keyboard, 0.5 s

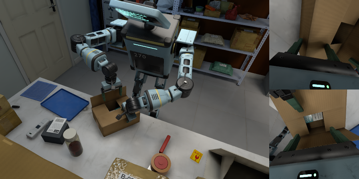R -126 790 808, 2 100 -6, -88 -1 -48, 103. L -38 871 717, -22 89 39, -42 -45 79, 77. Base. Camera 1729, 2 67 74, 100 -2 0

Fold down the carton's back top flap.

R> a4 r20 w68 k23 q1 l13 x6 L> a1 f1 w1 x1
